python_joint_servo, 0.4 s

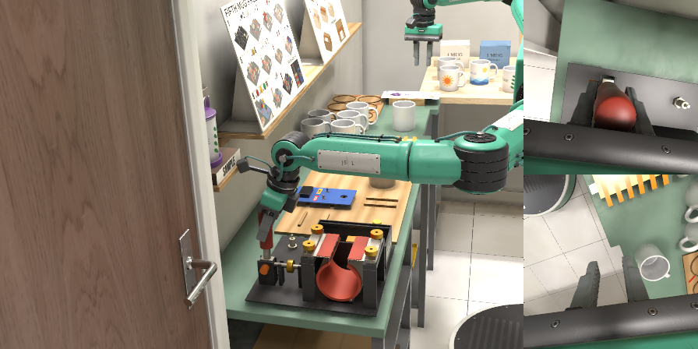R joints 143 63 -125 120 115 -92 -35, 453 -330 285, 0 -1 -100, 100 -8 0, 28. L joints 103 78 -104 81 90 -68 8, 619 641 143, 35 2 -94, 8 -100 1, 32. Torso joints 567. Base. Camera 69 1851 849, 38 -84 -39, -92 -38 -7
right.servo_j([2.487, 1.098, -2.177, 2.087, 2.008, -1.598, -0.615])
right.gripper.move(0.028)
left.servo_j([1.792, 1.353, -1.817, 1.411, 1.578, -1.188, 0.147])
left.gripper.move(0.032)
torso.move(0.567)
base.move(0.000, 0.000, 0.000)

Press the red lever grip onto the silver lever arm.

right.servo_j([2.488, 1.095, -2.176, 2.084, 2.010, -1.600, -0.616])
left.servo_j([1.787, 1.351, -1.816, 1.406, 1.585, -1.196, 0.143])
left.gripper.move(0.000)
torso.move(0.566)
